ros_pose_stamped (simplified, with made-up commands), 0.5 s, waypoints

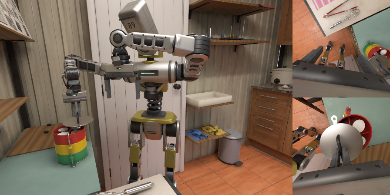R 286 -343 227, 0 0 -100, 60 -80 0, 9. L 403 -31 364, 0 0 -100, 0 -100 0, 110. Base. Camera 983 212 503, -94 -24 -23, -24 97 -3
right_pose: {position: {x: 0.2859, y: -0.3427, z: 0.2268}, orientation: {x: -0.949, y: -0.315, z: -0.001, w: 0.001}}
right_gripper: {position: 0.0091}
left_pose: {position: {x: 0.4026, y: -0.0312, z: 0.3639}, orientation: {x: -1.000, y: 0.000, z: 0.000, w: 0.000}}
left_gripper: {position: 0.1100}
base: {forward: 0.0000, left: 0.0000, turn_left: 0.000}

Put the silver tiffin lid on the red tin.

right_pose: {position: {x: 0.3033, y: -0.3535, z: 0.2270}, orientation: {x: -0.949, y: -0.315, z: -0.001, w: 0.001}}
right_gripper: {position: 0.0000}
left_pose: {position: {x: 0.4025, y: -0.0310, z: 0.3639}, orientation: {x: -1.000, y: 0.000, z: 0.000, w: 0.000}}
